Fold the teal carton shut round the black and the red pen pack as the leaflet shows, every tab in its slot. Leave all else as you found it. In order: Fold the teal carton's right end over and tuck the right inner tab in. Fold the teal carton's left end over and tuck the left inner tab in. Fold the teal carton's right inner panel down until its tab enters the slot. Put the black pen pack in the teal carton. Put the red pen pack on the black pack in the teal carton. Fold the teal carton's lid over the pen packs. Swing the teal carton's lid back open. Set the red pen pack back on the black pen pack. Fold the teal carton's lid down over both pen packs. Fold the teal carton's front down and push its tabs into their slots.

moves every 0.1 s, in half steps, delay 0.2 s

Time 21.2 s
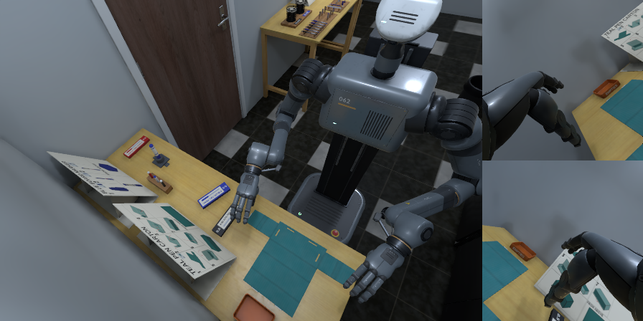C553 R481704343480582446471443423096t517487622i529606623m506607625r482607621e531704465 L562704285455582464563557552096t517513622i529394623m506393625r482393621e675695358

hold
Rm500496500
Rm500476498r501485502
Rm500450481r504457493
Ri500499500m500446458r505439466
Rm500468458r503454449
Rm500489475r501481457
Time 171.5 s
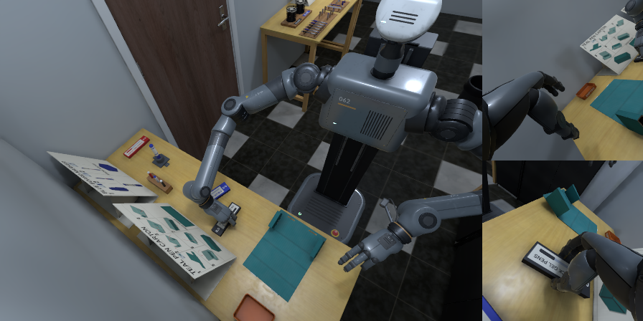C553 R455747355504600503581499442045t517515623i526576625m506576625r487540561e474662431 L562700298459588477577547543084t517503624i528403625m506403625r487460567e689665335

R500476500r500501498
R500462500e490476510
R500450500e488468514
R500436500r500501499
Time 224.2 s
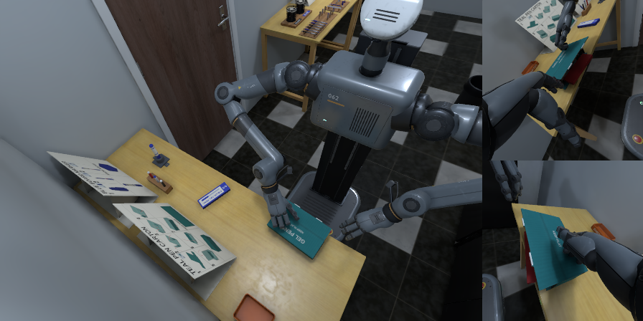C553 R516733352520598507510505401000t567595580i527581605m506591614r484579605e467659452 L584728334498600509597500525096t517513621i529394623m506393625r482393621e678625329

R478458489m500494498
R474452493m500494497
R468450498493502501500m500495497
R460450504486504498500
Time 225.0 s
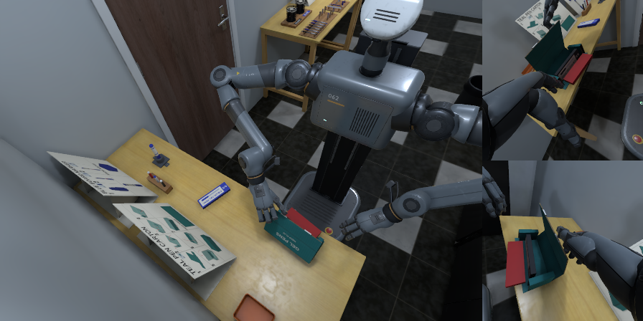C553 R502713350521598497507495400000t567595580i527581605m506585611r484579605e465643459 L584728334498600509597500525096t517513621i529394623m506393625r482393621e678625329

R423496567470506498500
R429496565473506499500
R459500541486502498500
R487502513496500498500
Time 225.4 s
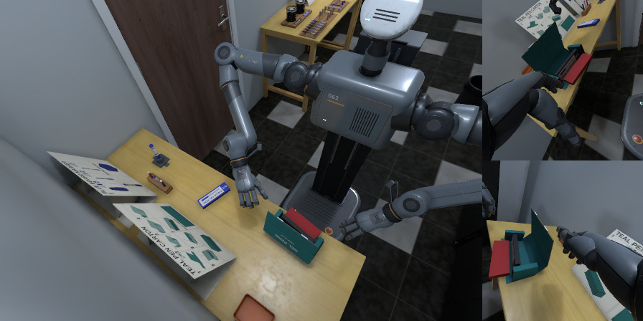C553 R488709360522595477503476403000t567595580i527581605m506585611r484579605e471630476 L584728334498600509597500525096t517513621i529394623m506393625r482393621e678625329

R499502498
hold
hold
hold
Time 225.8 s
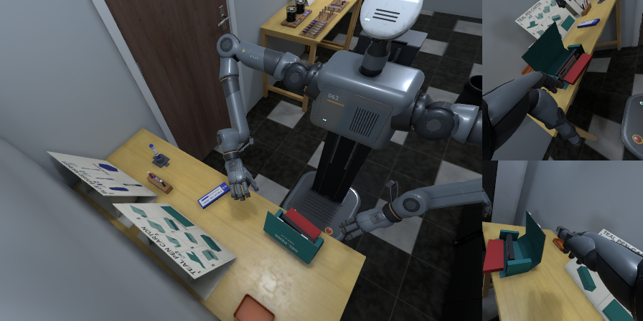C553 R480709366522592468501466406000t567595580i527581605m506585611r484579605e474625479 L584728334498600509597500525096t517513621i529394623m506393625r482393621e678625329

hold
hold
R497500500
hold
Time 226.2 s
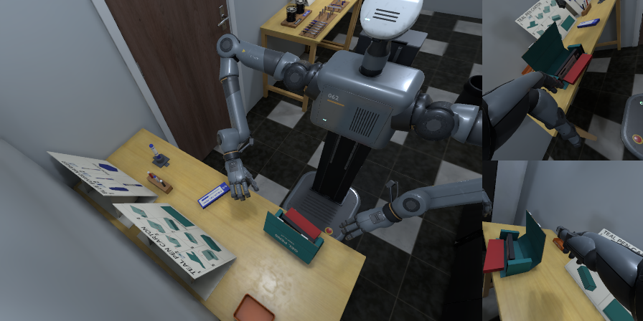C553 R480709366523592468501467406000t567595580i527581605m506585611r484579605e474625479 L584728334498600509597500525096t517513621i529394623m506393625r482393621e678625329

hold
hold
hold
hold
hold
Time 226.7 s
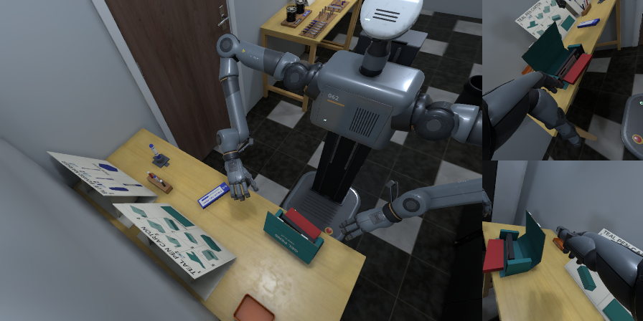C553 R480709366523592468501467406000t567595580i527581605m506585611r484579605e474625479 L584728334498600509597500525096t517513621i529394623m506393625r482393621e678625329

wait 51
Lr500502501
Lr502522501
Lr505553487
Lr504558461
Lr502538449
Lr500513462
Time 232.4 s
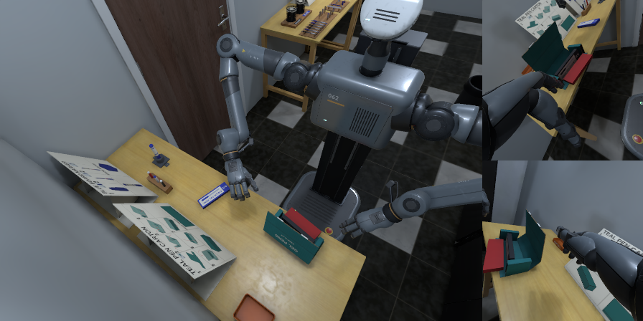C553 R480709366523592468501467406000t567595580i527581605m506585611r484579605e474625479 L584728334498600509597500525096t517513621i529394623m506393625r486435615e678625329

hold
hold
hold
L464512519495486504500t500493502i499509501m500505500e480544472
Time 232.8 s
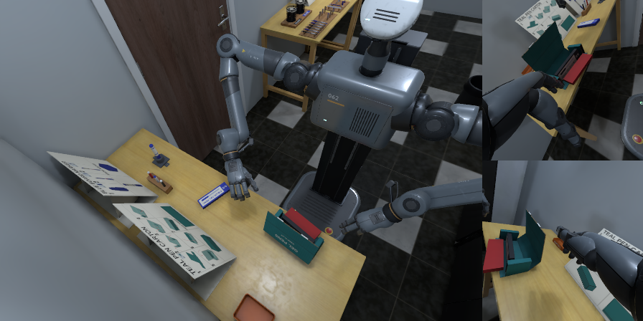C553 R480709366523592468501467406000t567595580i527581605m506585611r484579605e474625479 L584728334498600509597500525096t517513622i529394623m506393625r487460568e678625329

L426522539492472509500t500492502m500510500e462598453
L411522546492466512500m500505500e452630456
R500502500 L414522546492464512500m500505500e443644471
L417522547490466510500e429650488
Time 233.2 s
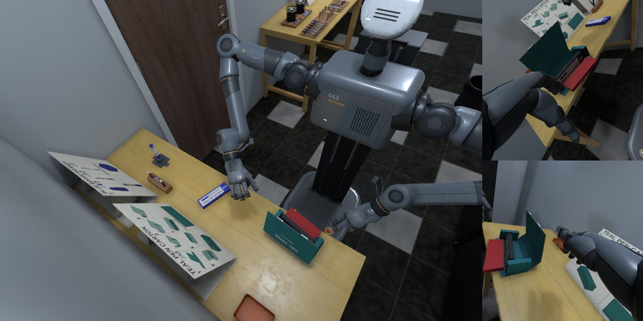C553 R480709366522592468501467406000t567595580i527581605m506585611r484579605e473625479 L576730338494600505594504534091t517507623i528402625m506398625r487460567e674636323

L415524548490466510500e417650505
L414524546492466512500t500502500i500502501r500500499e408642526
L420522544492468512500t500496501i500504501m500504500r500500498e411624539
L450512527493480508500t499500500i500501500m500501500r500500499
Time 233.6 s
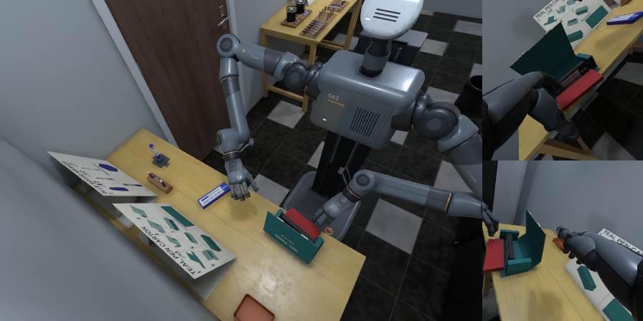C553 R480709366522592468501467406000t567595580i527581605m506585611r484579605e474625479 L554736349485599495579515560084t517504624i528403624m506403625r487460567e659667320

L485502510t500495500i500502500m500502500
Lt500492501i500503500m500503500r500500497
Lt500490501i500504501m500505500
L499502498t500504499i500497500m500497500r500500502
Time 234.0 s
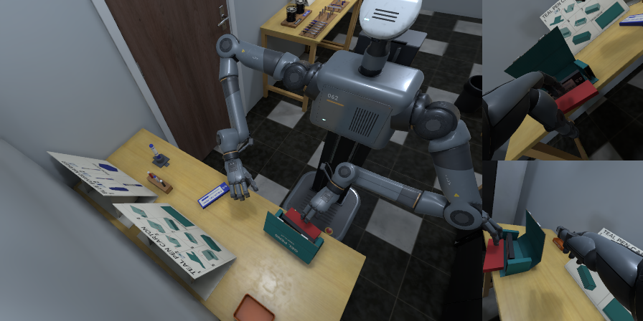C553 R480709366523592468501467406000t567595580i527581605m506585611r484579605e474625479 L546738353481598489570521568078t517501625i528406625m506405625r487460566e647684326

L488514489
L480524478
L478522476
L481514479
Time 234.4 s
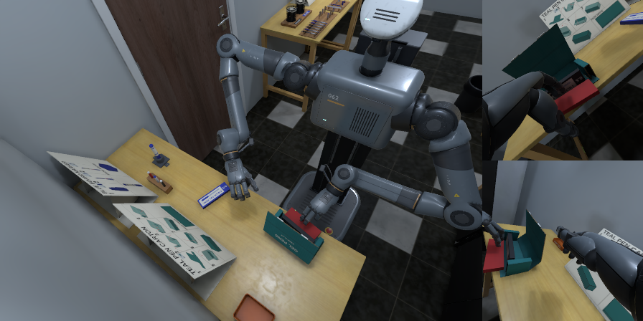C553 R480709366523592468501467406000t567595580i527581605m506585611r484579605e474625479 L544741351481598489570521568081t517501624i528405625m506404625r487460567e646685326

L486504483
L489500486
L490500488
L491500489e491494492
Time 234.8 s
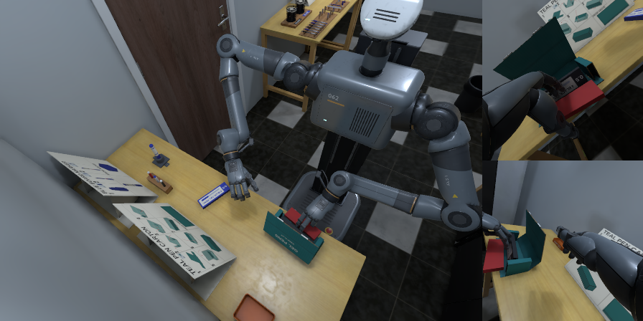C553 R480709366523592468501467406000t567595580i527581605m506585611r484579605e474625479 L540743347481598489570521568083t517503624i528404625m506403625r487460567e644685325

L492500491
L494500492
L495498494
L496498495
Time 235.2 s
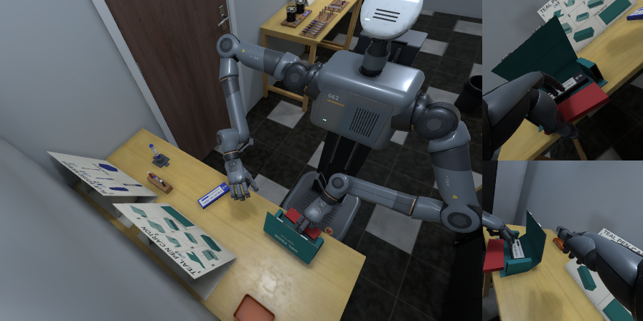C553 R480709366523592468501467406000t567595580i527581605m506585611r484579605e474625479 L538743345481598489570521568083t517503624i528404625m506403625r487460567e642684324

hold
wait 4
L498498501
hold
hold
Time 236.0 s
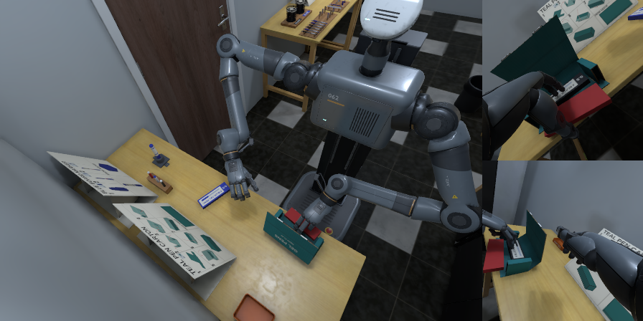C553 R480709366523592468501467406000t567595580i527581605m506585611r484579605e474625479 L538743344481598489570521568083t517503624i528404625m506403625r487460567e642684323

hold
L495496504503500495500t500496500i500504500m500505500
L492494506508500491500t500490500i499510500m500511500
L494496505510500490500t500490500i499510500m500512500
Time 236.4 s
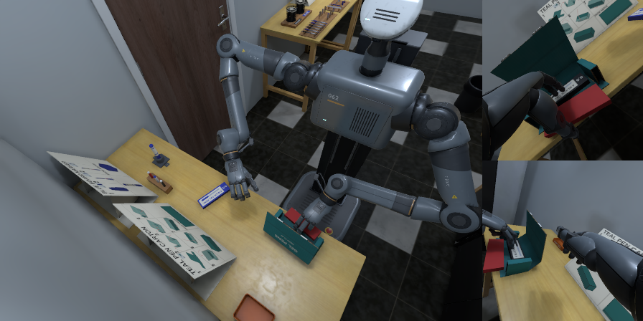C553 R480709366523592468501467406000t567595580i527581605m506585611r484579605e474625479 L537743344482598490570520568082t517503624i528404625m506403625r487460567e642684323

L498502501508500491500t500491500i499508500m500505500
L500508500506500495500t500498500i500503500m500504500
L500512500t500498500i500502500
L500516500t500500499i500500499m500502500
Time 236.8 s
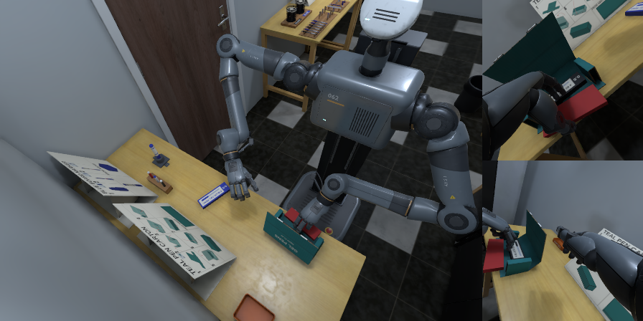C553 R480709366523592468501467406000t567595580i527581605m506585611r484579605e474625479 L536743345488599495571512569061t517492624i527415625m506415625r487460567e639684323

L500518500t500495500i500502500m500503500r500500498
L500516500t500499500i500501500m500501500r500500499
L500514500i500501500m500499500r500500501
Li500499500m500498500r500500501
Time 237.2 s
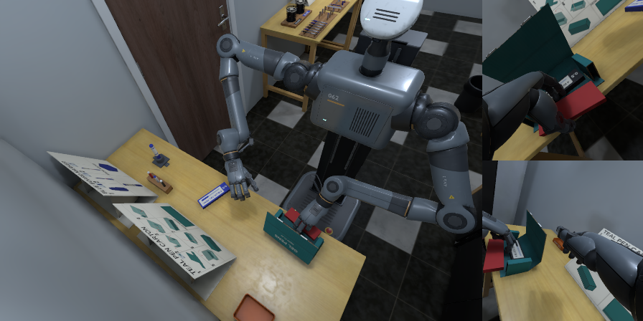C553 R480709366523592468501467406000t567595580i527581605m506585611r484579605e474625479 L536746345489599497572510569056t517490624i527417625m506417625r487460566e639685323

Li500499500
Lm500498500
Lm500498500
hold
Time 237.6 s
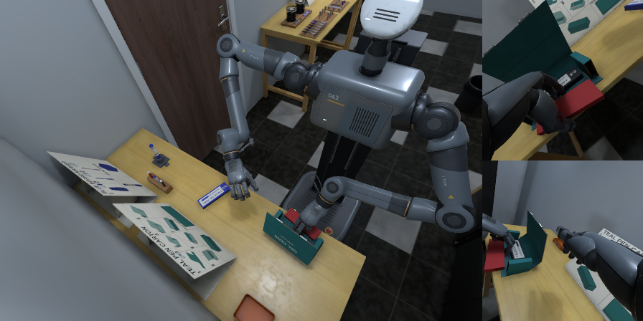C553 R480709366522592468501467406000t567595580i527581605m506585611r484579605e474625479 L537747345488599496571511569056t517489624i527417625m506418624r487460567e639685324

Lt500497500i500504500m500503501
L499502498t500491500i499509500m500505500
Lt500491500i500505500m500505500
Lt500501500i500501500m500505500
Lm500502500
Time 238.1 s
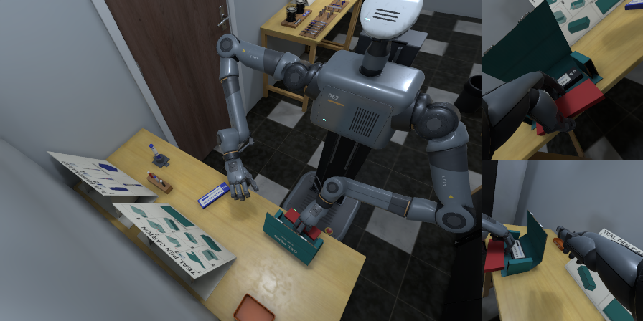C553 R480709366523592468501467406000t567595580i527581605m506585611r484579605e474625479 L536748345488599496571511569050t517486624i526421625m506419625r487460567e639685324

Lt500496499i500504499
L500500500t500488498i500506499m500502499r500500497
L500492500t501485498i499507499m500506498
L499484498t501487498r500500497e495492491
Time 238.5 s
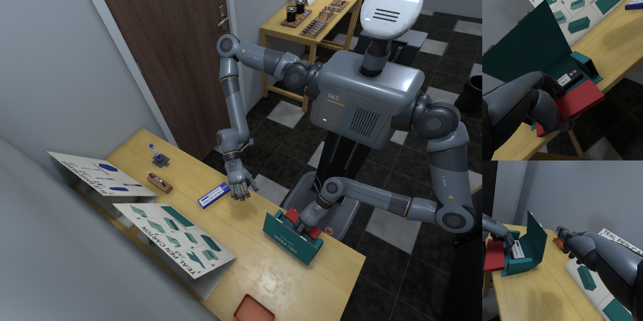C553 R480709366523592468501467406000t567595580i527581605m506585611r484579605e474625479 L536748345488599496571511569048t517486624i526422625m506422625r487460567e639685324

L497478497502498496500i499508499m500507498r500500497
L496474495505494493500t501487498m500507499r500500497
L492472493506492495500r500500497
L492478493505492496500
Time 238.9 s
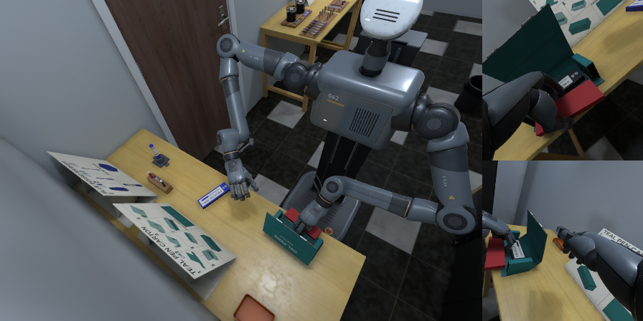C553 R480709366523592468501467406000t567595580i527581605m506585611r484579605e474625479 L536745345490599497571509570045t516484623i526423624m506423624r487460563e638684322

L496488495r500499497
hold
hold
L488500489500496500500t502487498r500499498
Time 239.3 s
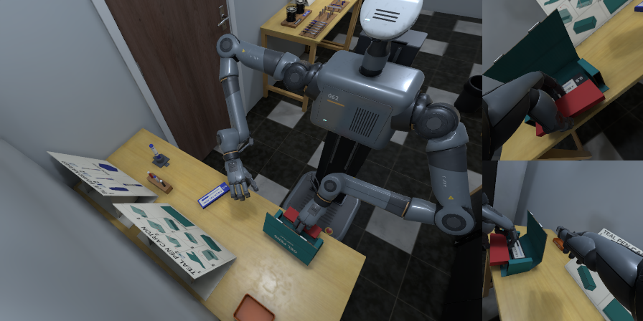C553 R480709366523592468501467406000t567595580i527581605m506585611r484579605e474625479 L535740344493600500568505573045t516484623i526423624m506423624r487459559e636684322

L477498475503494497500
L470498465e474492490
L467500465503500497500e474488487
L470502465e477492490
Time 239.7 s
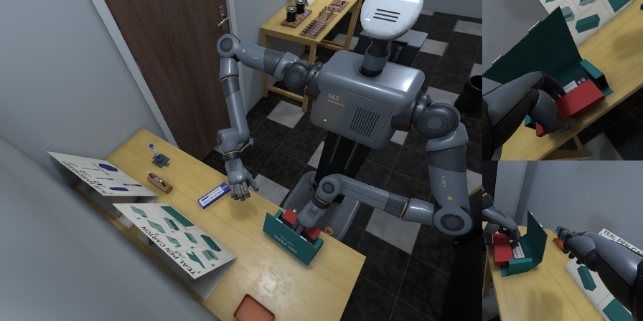C553 R480709366522592468501467406000t567595580i527581605m506585611r484579605e474625479 L533740341493600501566504575045t517484623i526423624m506423624r487458557e634684321

L475504469e482496494
L482506478e487498497
L488508489
L496510495
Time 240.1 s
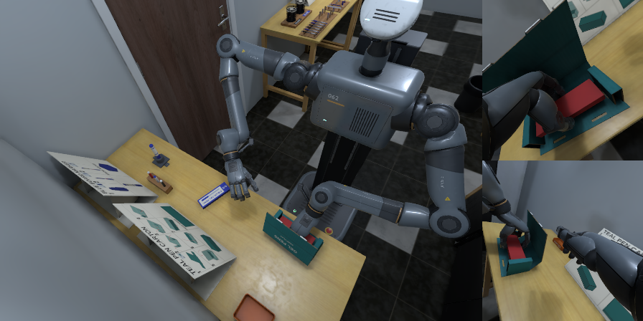C553 R480709366523592468501467406000t567595580i527581605m506585611r484579605e474625479 L527741334495600502566502575045t517484623i526423624m506423624r487458556e630682319

L500510500
hold
hold
hold
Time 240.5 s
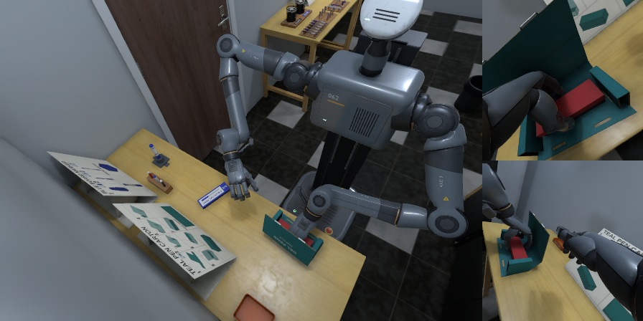C553 R480709366523592468501467406000t567595580i527581605m506585611r484579605e474625479 L524743332495600502566502575045t517484623i526423624m506423624r487458556e628683320

Lt500493500i500504500m500503500
Lt499500500i500501500m500501500
L502498499t500501500i500499500m500499500
L502494499t500501500i500498500m500498500
L505478506t501501500i500497500m500498500
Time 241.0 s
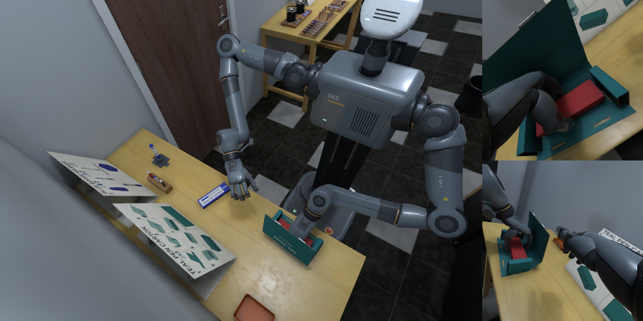C553 R480709366523592468501467406000t567595580i527581605m506585611r484579605e474625479 L525743332495600502566502575047t516486624i526423625m506423625r487458556e628683320

R503500497 L510462510t501502500i500497500m500497500
R512502486501504502500 L513470510499502498500t500505500i501494500m500494500r500501504
R515500480503508500500 L513488513r500502506
R510496487504510499500e511562527 L512494511500502500500r500502506
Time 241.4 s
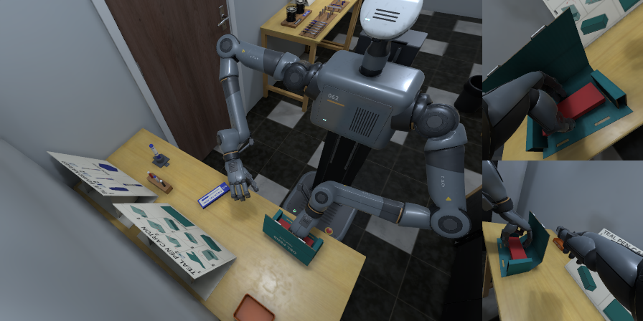C553 R481709365522592468501467406000t567595580i527581605m506585611r484579605e473626479 L526738333494600502566502575052t517488624i527419625m506419625r487458557e630682319

R509494485504510502500e513564523 L512494511500504500500r500500506
R510496484504510502500 L514496512r500500504
R511496481504510502500 L513496513500502500500
R511496481504510502500 L512494511500502500500r500500501
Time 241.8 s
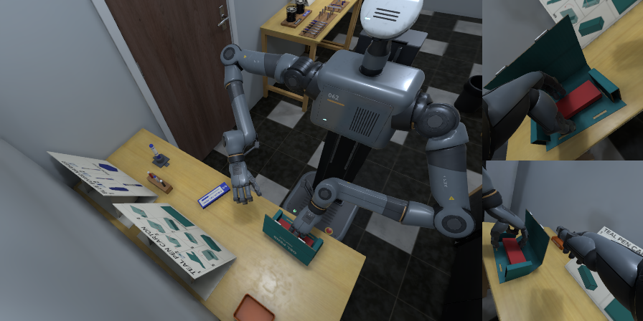C553 R483709362520593469494470405000t567595580i527581605m506585611r484579605e475639483 L529736336495600502568502573060t517492624i527415625m506415625r487460565e632681319

R511496481501510502500e505544496 L513494510500504500500r500500501
R513496482503510500500e502538490 L513494510e509494495
R515496477504512502500e503546485 L517496512502504499500e512492496
R532494451510524502500e506598454 L547500524502514499500e546480496
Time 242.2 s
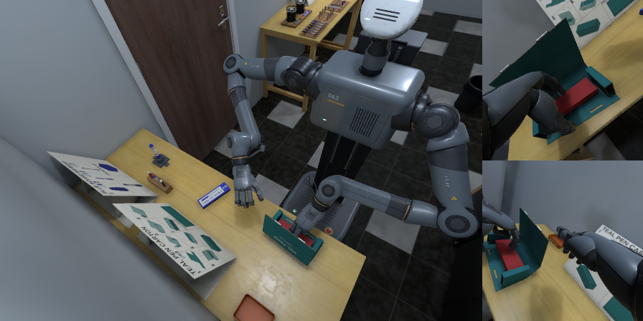C553 R486708358517594470487472405000t567595580i527581605m506585611r484579605e477650483 L532735338495600502569502572061t517492624i527415625m506415625r487460566e634681319

R552492422515540503500e509640403 L584508535503526500500e586464498
R565486406518546503500e512636356 L607514537504534502500e608446503
R571490404518544503500e519604333 L616522535504538502500e613432512
R578498412515538503500e529572335 L614524534504540499500
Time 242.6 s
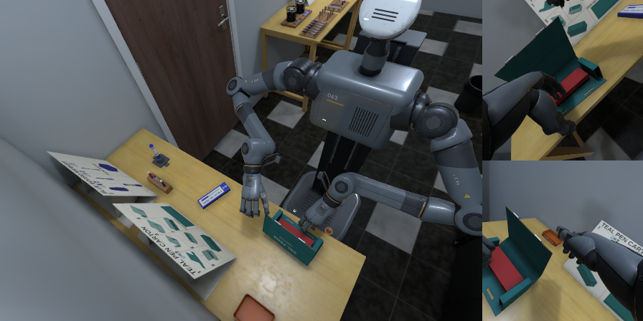C553 R493707346510597476466481408000t567595580i527581605m506585611r484579605e478670472 L544736344495600504579501562061t517492624i527415625m506415625r487460567e644676318

R581506419513532503500e539548345 L609524533504540499500
R583512425511528501500e551532359 L570516523503526500500
R583514431508524501500e556520375 L526506510
R553510455506514501500
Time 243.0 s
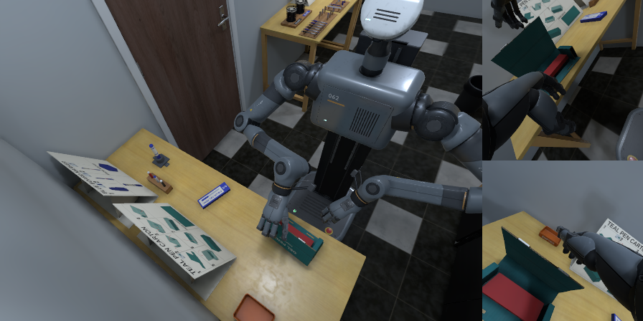C553 R510707327503599486441491420000t567595580i527581605m506585611r484579605e484687437 L569741351497600507593500537061t517492624i527415625m506415625r487460567e667660322

R517504483
hold
R498498504
hold
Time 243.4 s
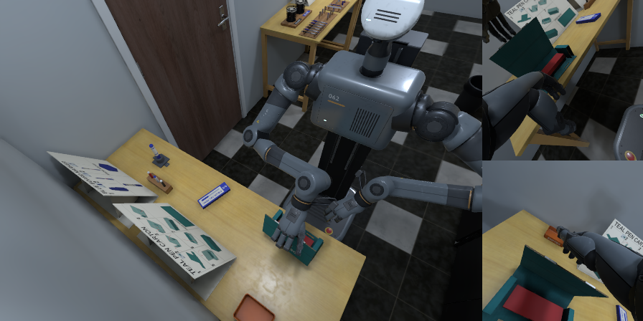C553 R520709319502599490434493425000t567595580i527581605m506585611r484579605e492690419 L570741352497600508593500536061t517492624i527415625m506415625r487460567e669657323

hold
R502500499 L500502497
R502498499
L500500500
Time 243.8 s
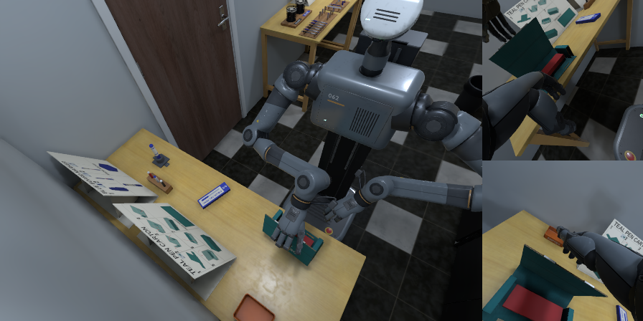C553 R520709319502599490434493425000t567595580i527581605m506585611r484579605e492690419 L570741352497600508593500536061t517492624i527415625m506415625r487460567e669657322

R500500500
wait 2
Lt503498501i500497500
Lt526486500i501488499m500491501r500500505
Lt549461489i504465490m500469499r500494529
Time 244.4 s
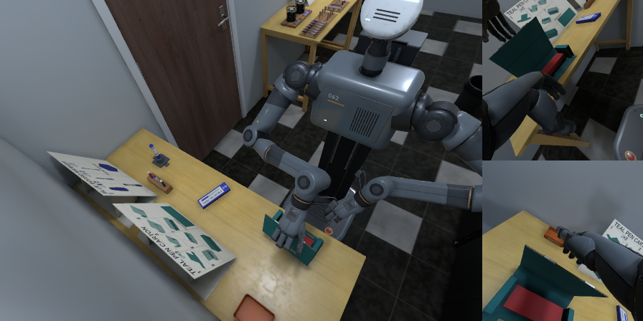C553 R520709319502599490435493425000t567595580i527581605m506585611r484579605e492690419 L570741352497600508593500536061t517492624i527415625m506415625r487460567e669657323

Lt550439471i505456480m500448488r497456551
Lt523430457i504464479m500448477r492405529
Lt488441461m500471483r491405496
Lt481466478i501491492m500489491
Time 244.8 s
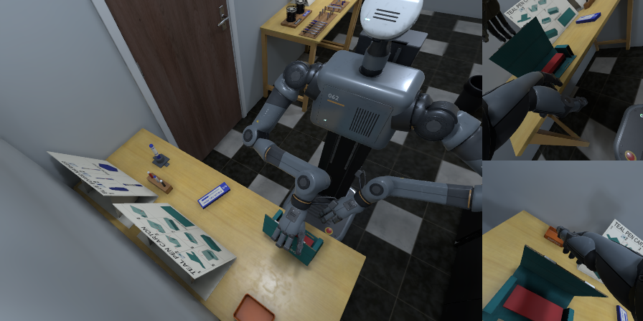C553 R520709319502599490435493425000t567595580i527581605m506585611r484579605e492690419 L570741352497600508593500536060t558467619i530389620m506392626r487459588e669657323

Lt487487493i501494493m500495495
Lt495496498m500495496
L486506501500496500500m500496497
R501504502 L457520504500486500500i500499499
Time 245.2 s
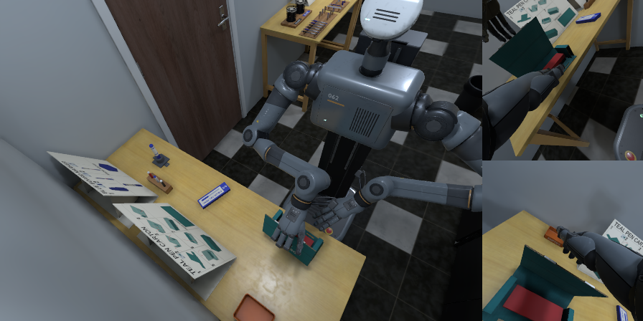C553 R520709319502599490435493425000t567595580i527581605m506585611r484579605e492690419 L570741352497600508593500536026t561398575i533360599m506351605r478357598e669657323

R503508503 L443532505500480500500m500500499
R503510503 L450538505500482500500t499500500
R504510502500500497500 L470536504500490500500t501500500m500500499
R504510502 L487528503500496500500t499500500m500501500
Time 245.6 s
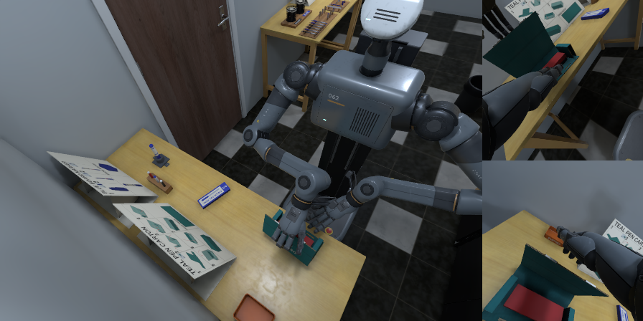C553 R520710319502599489434493425000t567595580i527581605m506585611r484579605e492690419 L562745352496600508590500544028t559397574i533357596m506347602r478356598e663668323

R504508502 L497524500m500501500
R504508502 L500524500t499500500m500497495
R504508502 L500524500
R503510503502502499500 L502526499m500496494
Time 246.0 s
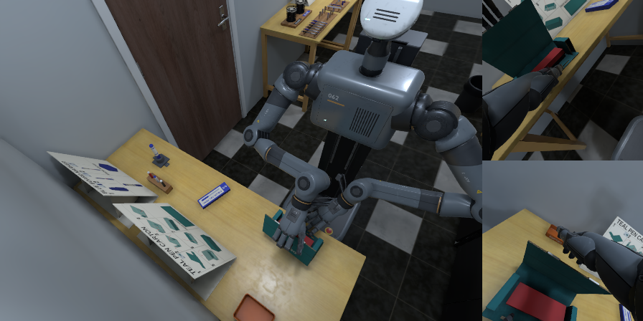C553 R521712320503599490434494425000t567595580i527581605m506585611r484579605e493691420 L558752353496600508588500548025t558397574i533357596m506352608r478356598e659675324

R509508511 L502524499m500498497e492506499
R525504528503500497500 L502518499m500503503r500499499
R537502542506498495500 L502514499m500501500r500499499
R540502547506498495500e507510515 Lm500504503
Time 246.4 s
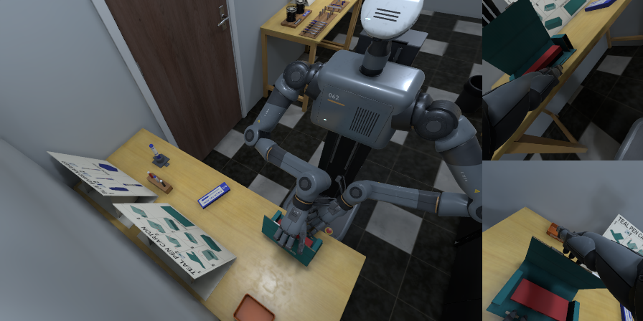C553 R523714321503599490434495425000t567595580i527581605m506585611r484579605e494692421 L558755353493600506588503548029t558397574i533357596m506345599r478355596e659677326

R540506547506500495500r500499500e508510517 Lm500504503r500501501
R539514545506500495500e512514518 Lm500504503
R537526542506500495500e513514523 Lm500505503
R529540539506500495500 Lr500501500
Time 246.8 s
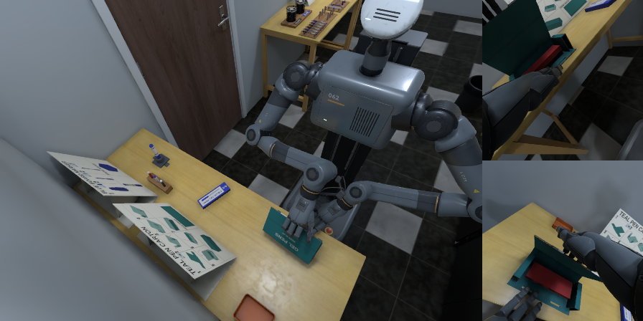C553 R531714332507600494434500425000t567595580i527581605m506585611r484580605e496695425 L558756353493600505588504548029t558397574i533358596m506345599r478354595e659677326

R518550529 Lm500503500r500502501
R509556518 Lm500505504r500504503
R503548510 Lm500503504r501505505
R501526504502500499500 Lr501506507
